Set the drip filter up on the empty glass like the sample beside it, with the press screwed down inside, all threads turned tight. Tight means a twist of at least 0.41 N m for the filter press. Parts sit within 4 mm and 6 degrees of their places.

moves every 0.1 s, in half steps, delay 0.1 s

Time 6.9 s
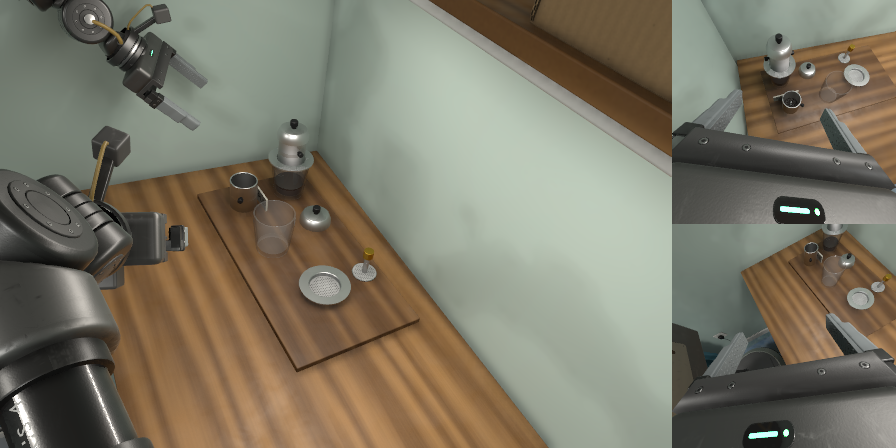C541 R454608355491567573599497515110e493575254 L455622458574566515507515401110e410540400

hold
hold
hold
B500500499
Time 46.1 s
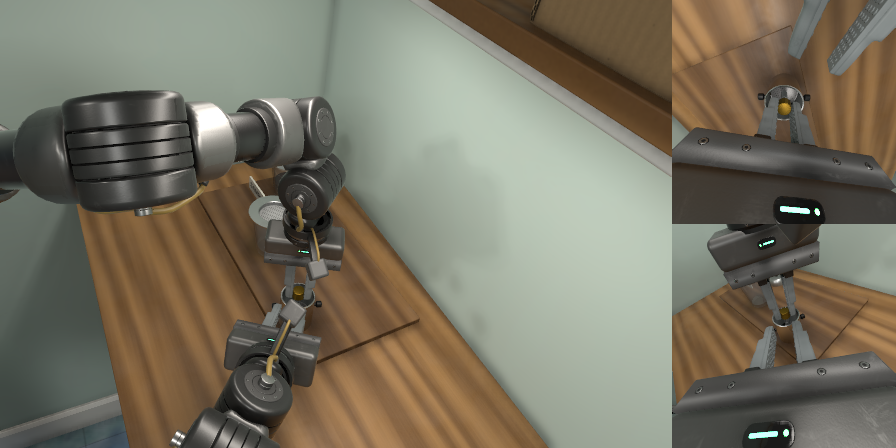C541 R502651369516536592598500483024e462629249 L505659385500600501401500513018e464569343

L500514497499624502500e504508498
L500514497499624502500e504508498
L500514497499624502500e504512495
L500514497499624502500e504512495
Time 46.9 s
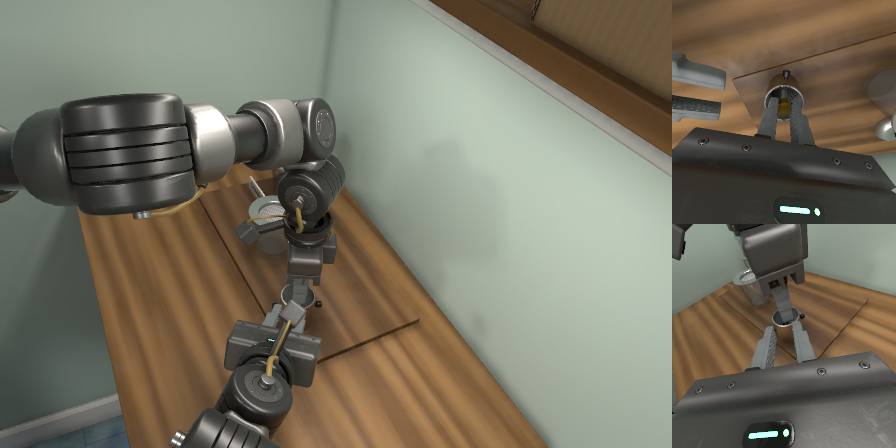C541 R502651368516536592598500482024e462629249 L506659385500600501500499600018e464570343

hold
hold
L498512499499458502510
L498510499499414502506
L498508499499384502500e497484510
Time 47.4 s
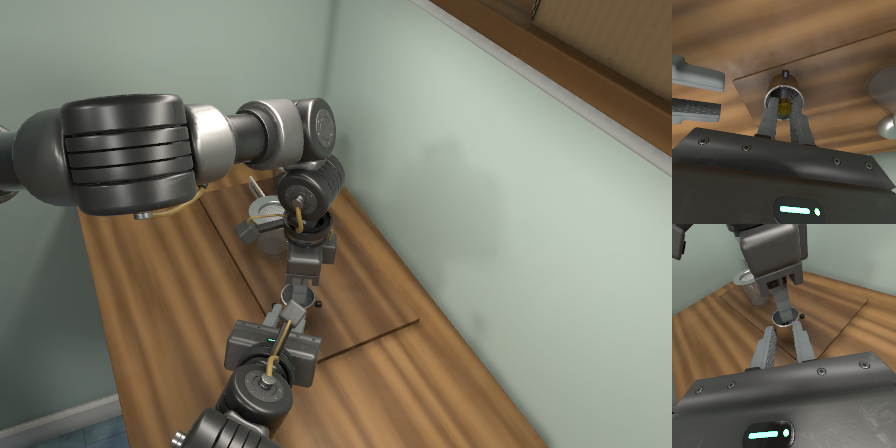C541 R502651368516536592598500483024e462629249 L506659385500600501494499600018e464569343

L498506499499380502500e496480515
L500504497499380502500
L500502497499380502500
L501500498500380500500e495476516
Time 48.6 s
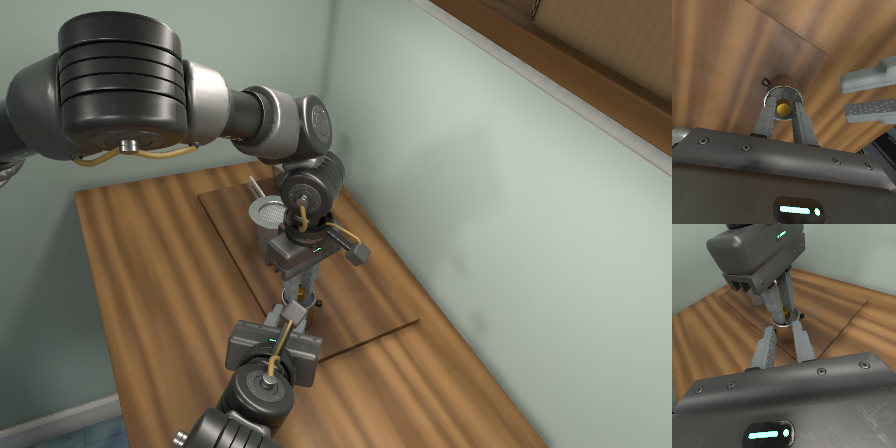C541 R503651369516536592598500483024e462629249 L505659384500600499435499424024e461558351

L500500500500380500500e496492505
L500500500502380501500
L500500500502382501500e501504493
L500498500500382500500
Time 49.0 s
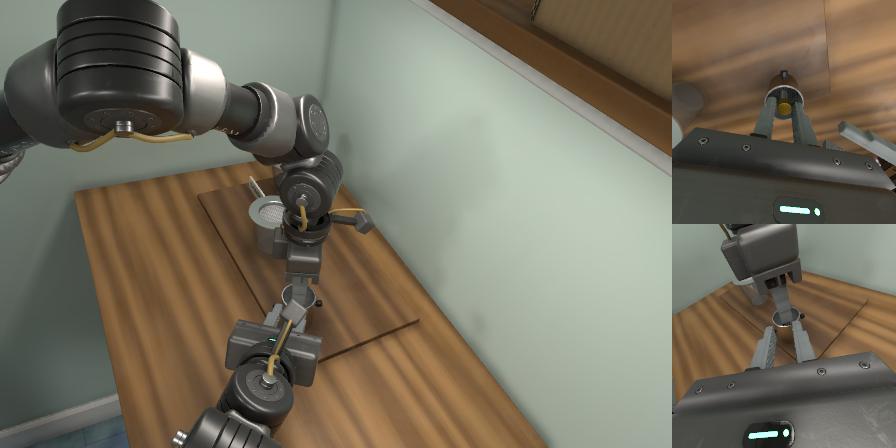C541 R503651369516536592598500483024e462629249 L505659384500600499500499400024e460556354

L500500500500380500500e498500496
L500500500500378500500
L500500500500380500500e500500497
L500500500500380500500e499502494
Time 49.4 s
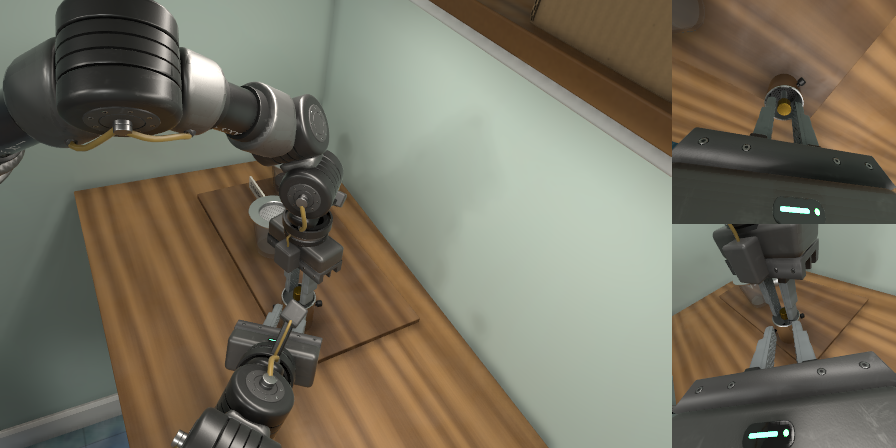C541 R503651369516536592598500483024e462629249 L506659384500600499578499437024e460555354

L500500500500380500500
L498500499502380501500e501504496
L500498500500380500500
L498500499500380500500
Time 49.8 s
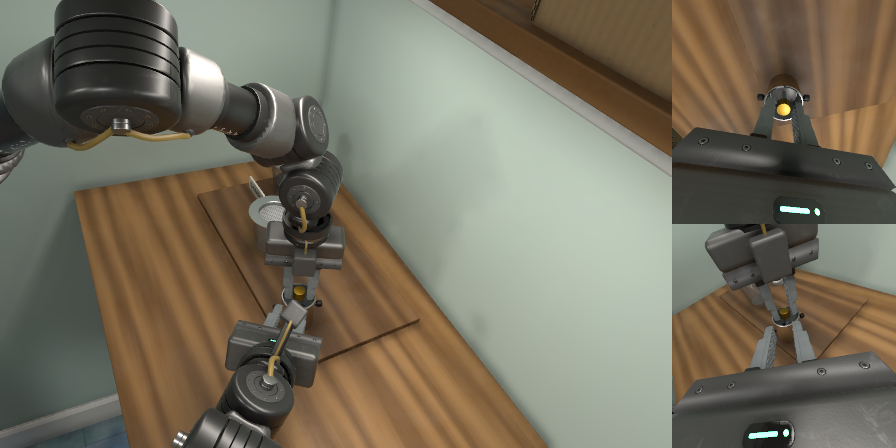C541 R503651369516536592598500482024e462629249 L506659384501600500599499512024e460555353

L500500500500386500485
L499504502500424500500
L499506502500474500500
L500506500500536500500
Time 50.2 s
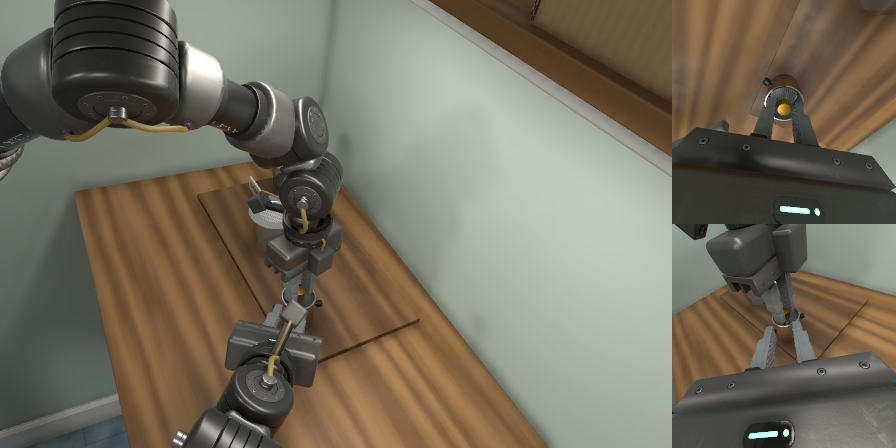C541 R503651369516536592598500483024e462629249 L506659384500600501571499570024e459554355

L500508500500586500500
L500510500500614500500
L500512500500624500500
L500512500502624501500
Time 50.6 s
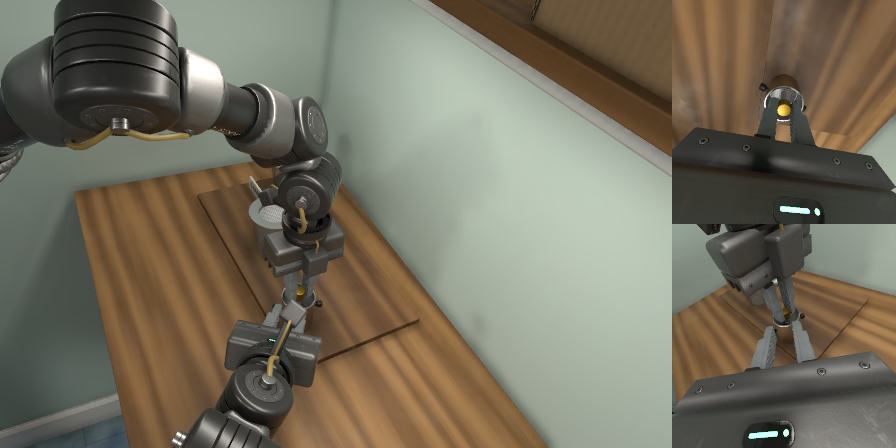C541 R503651368516536592598500483024e462629249 L506659384501600500592499540018e460556353

L500514500502622501500
L500514500500622500500
L500514500500624500500e509524486
L498514499500626500500
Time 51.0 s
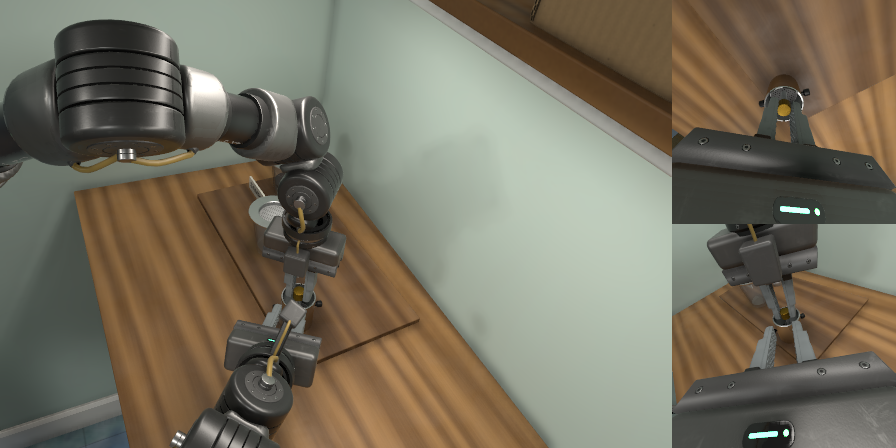C541 R502651368516536592598500482024e462629249 L506659384501600500593499462018e461560349

L498514499500624500500
L498514499500622503500
L498514499500622503500
L498514499499624502500
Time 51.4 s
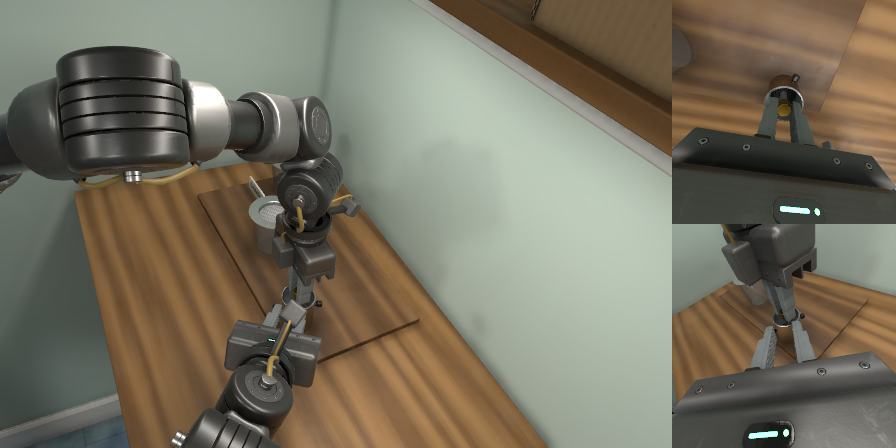C541 R503651368516536592598500482024e462629249 L506659384501600500537499407018e462564347

L498514499499624502500e509524489
L497514500500624500500e508522491
L497514500500622500500e509524489
L499514502499622502500e509528489
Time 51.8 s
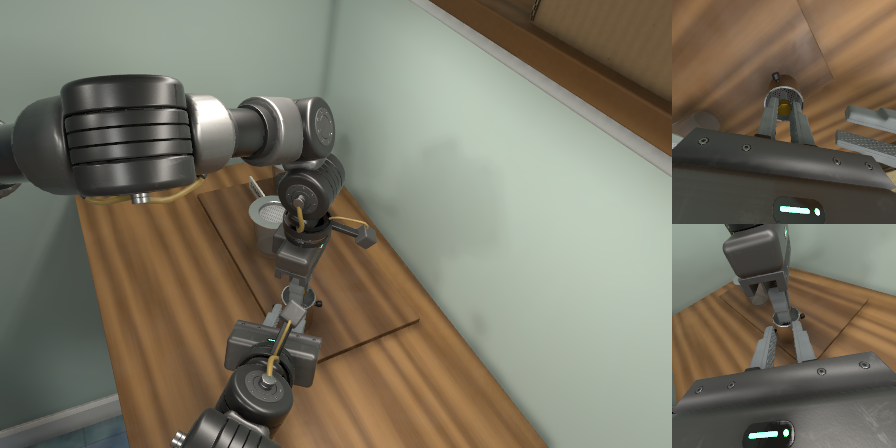C541 R503651368516536592598500483024e462629249 L506659384501600499458500409018e464567345

L499514502500622503500e507516495
L499514502500624503500e504510498
L499514502502624501500e504510495
L499514502502624501500e501504498
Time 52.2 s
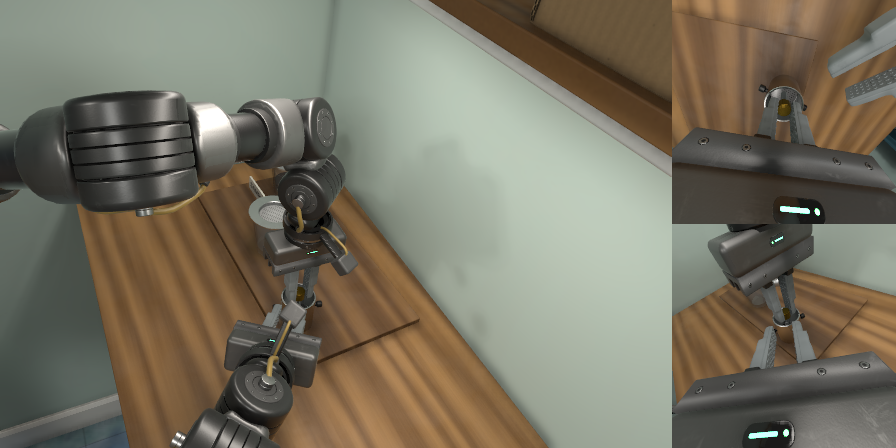C541 R502651368516536592598500482024e462629249 L506659384500600500406500466018e464569344

L499514502502624501500e501506498
L499514502500624503500e504514495
L499514502500624503500e504510498
L499514502500624503500e504508498
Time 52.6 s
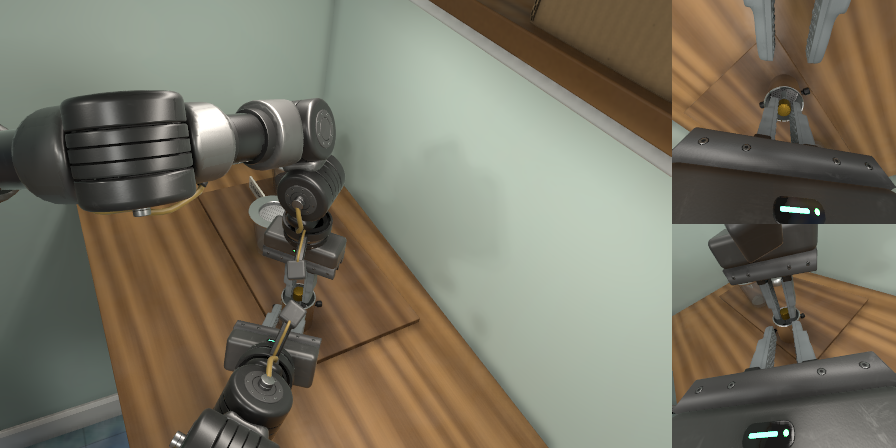C541 R502651368516536592598500482024e462629249 L506659384500600500410500544018e464570343

L499514502499622502500e504512495
L499514502499622502500e504512495
L500514500502616501500e503508497
L500514500502580501500e501504498
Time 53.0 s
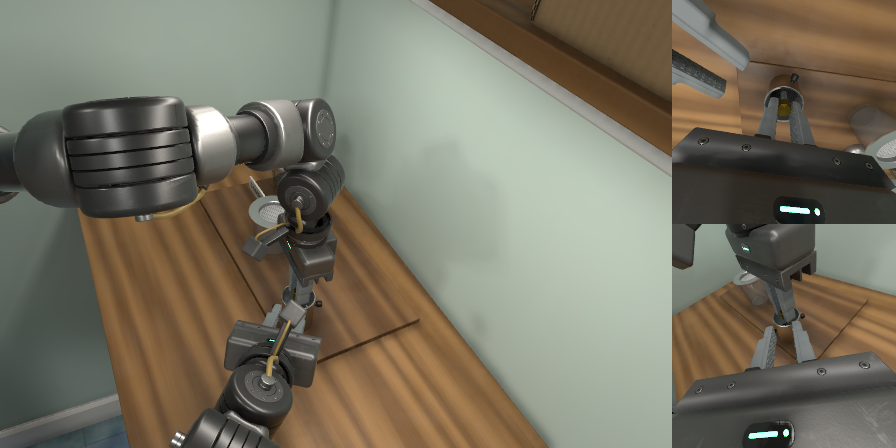C541 R502651368516536592598500483024e462629249 L505660384500600500468500595018e464570343

Le501506498
hold
hold
hold
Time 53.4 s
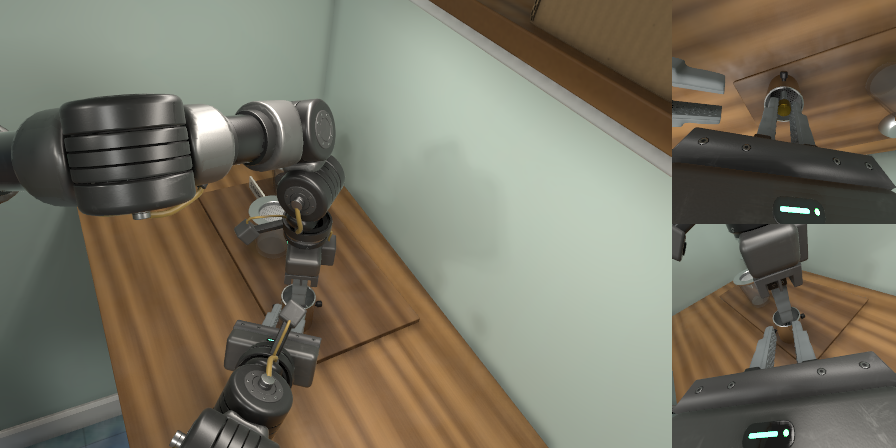C541 R502651368516536592598500483024e462629249 L505660384500600501502499600018e464570343

L500512500499460502510
L500510500499414502506
L500506500500386500500
L500500500502380501500e496478512
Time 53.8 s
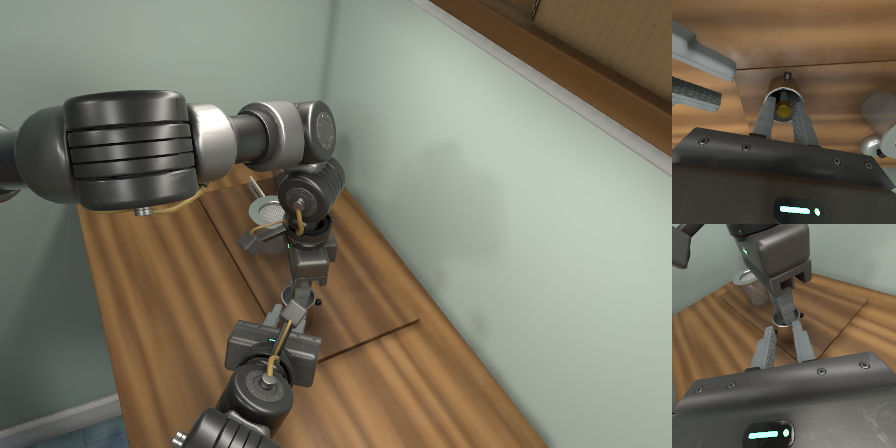C541 R503651369516536592598500483024e462629249 L506660384500600500468500595024e464569344

L500496500500380500500
L500492500500380500500
L499494502500380500500
L500494500500380500500e492474516
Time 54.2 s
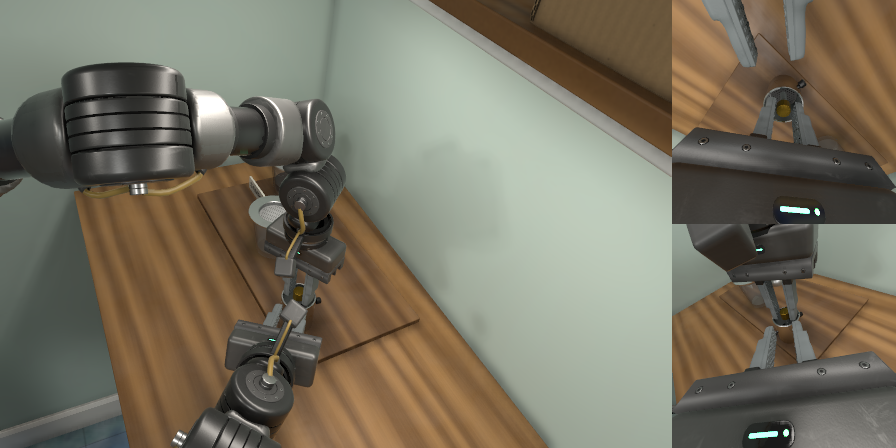C541 R503651369516536592598500483024e462629249 L505660384499600500415499552024e463565346

L500496500500380500500
L498498499500380500500
L500500500500380500500e493480518
L500500500500380500500
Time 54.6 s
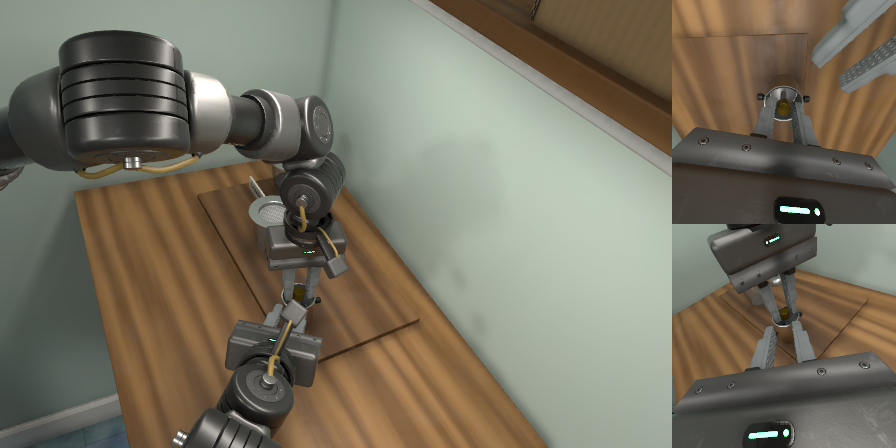C541 R503651369516536592598500483024e462629249 L505659384499600499406499466024e462561349

L500498500500378500500
L498500499502380501500e493480518
L500500500500382500500
L500500500500380500500e498492506
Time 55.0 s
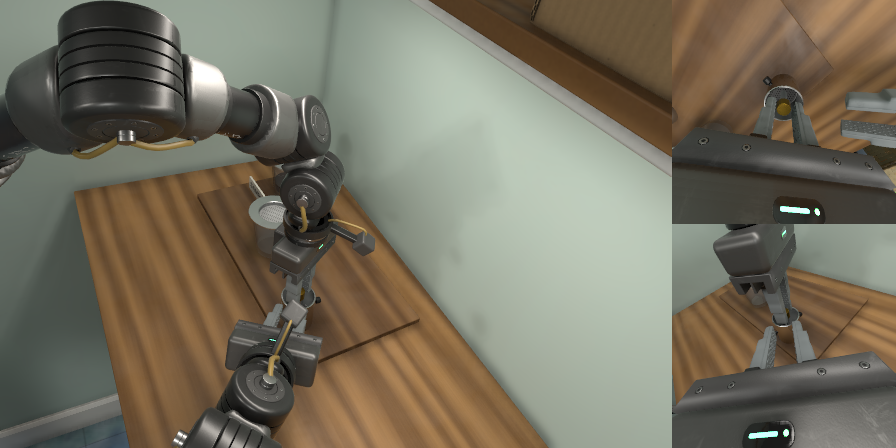C541 R503651369516536592598500483024e462629249 L505659384500600499460499409024e461557353

L500500500500380500500
L500500500502380501500e499504492
L500500500500382500500
L500500500500380500500e499502494
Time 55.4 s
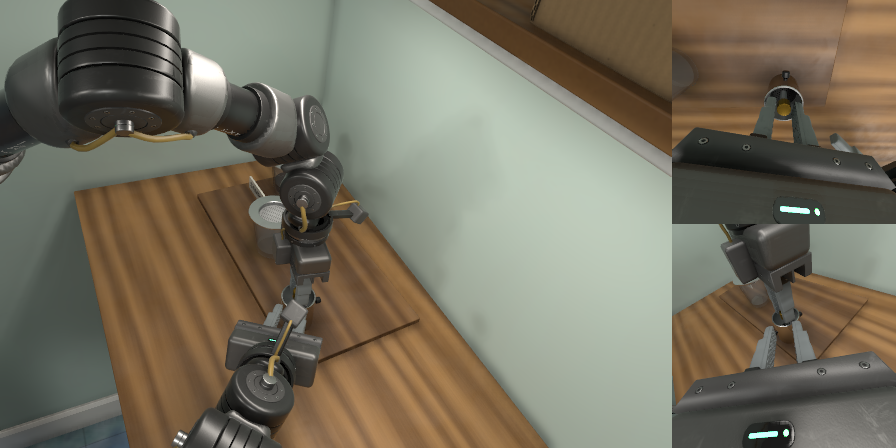C541 R503651369516536592598500483024e462629249 L505659384500600499528499404024e460556354

L500498500500380500500
L500500500502380501500e500500497
L500500500500380500500e499502494
L498500499500380500500
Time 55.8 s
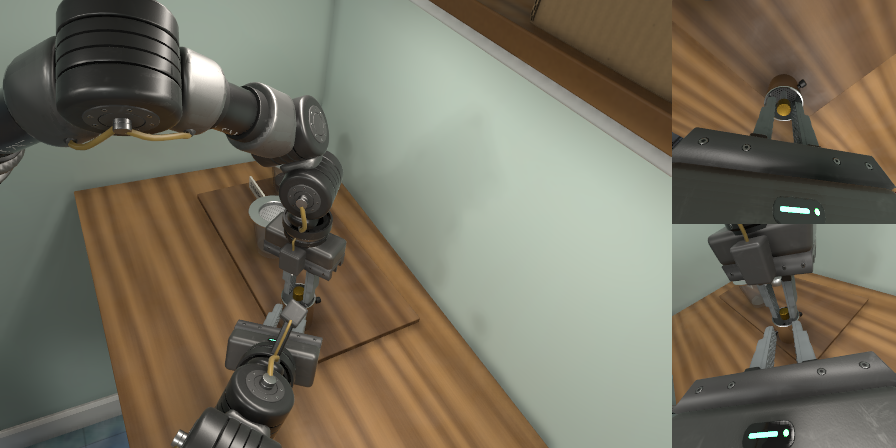C541 R503651369516536592598500483024e462629249 L506659385501600500588499452024e460555354

L498500499500380500500e499502494
L500498500500380500500
L500500500500380500500
L500500500500386500485
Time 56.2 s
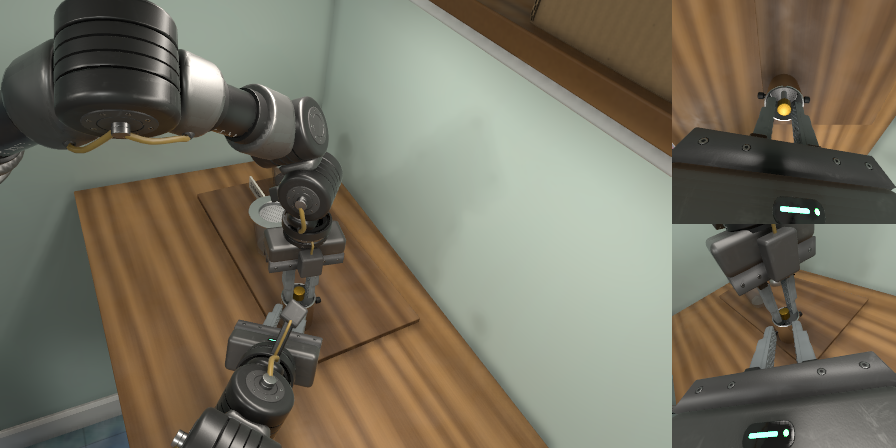C541 R503651369516536592598500483024e462629249 L505659384501600500596499529024e460556353

L499504502500424500500
L500506500500472500500
L500506500500536500500
L500506500500586500500
